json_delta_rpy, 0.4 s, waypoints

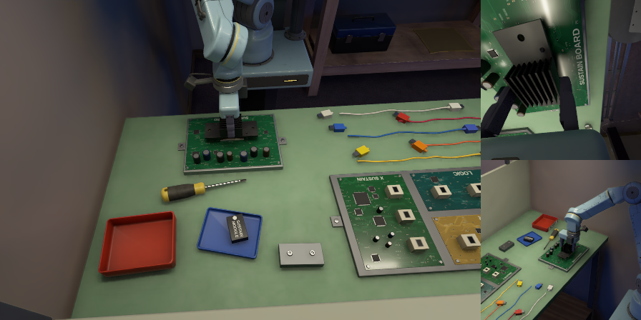R 516 -92 65, 0 0 -100, -100 1 0, 63. Camera 1055 -79 570, -61 1 -79, 5 100 -3

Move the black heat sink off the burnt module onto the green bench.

{"arm": {"position": {"x": 3.4, "y": -0.5, "z": -8.6}, "rotation": {"roll": 0.0, "pitch": -0.1, "yaw": 0.1}, "grip": 0.82}}
